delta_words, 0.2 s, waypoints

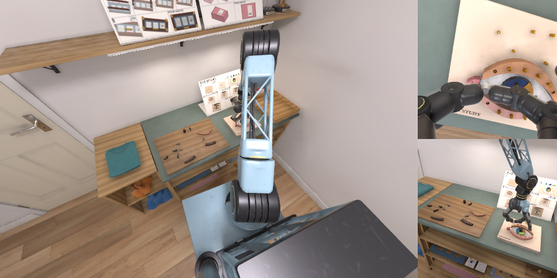R 236 827 809, -1 100 -1, 77 1 64, 5, tips 0 -17 158, 30 98 175, 0 11 160, -30 99 175. Camera 904, 0 81 59, 100 0 0

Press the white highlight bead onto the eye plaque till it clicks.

R right 42 down 11 away 25 ccw 2 close 5t500506496i500498501m500490495r500499500
